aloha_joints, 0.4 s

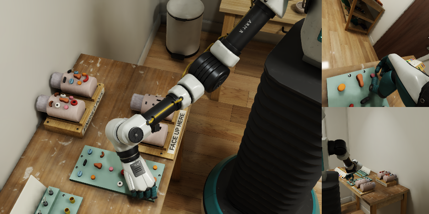R joints 38 15 51 52 -81 -80, 551 -257 23, 2 6 -100, 38 92 7, 5, tips 18 32 105, 19 59 105, 6 43 73, -10 40 65, -21 39 58. Torso joints 446. Base. Camera 948 94 1107, -50 -38 -78, -61 79 1
[0.661, 0.262, 0.887, 0.906, -1.418, -1.401, 0.05, 0.018, 0.032, 0.105, 0.019, 0.059, 0.105, 0.006, 0.043, 0.073, -0.010, 0.040, 0.065, -0.021, 0.039, 0.058, 0.446, 0.000, 0.000, 0.000]

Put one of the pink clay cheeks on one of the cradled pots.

[0.662, 0.262, 0.879, 0.906, -1.412, -1.405, 0.10, 0.018, 0.030, 0.106, 0.018, 0.064, 0.108, 0.006, 0.043, 0.075, -0.010, 0.040, 0.066, -0.021, 0.040, 0.060, 0.446, 0.000, 0.000, 0.000]
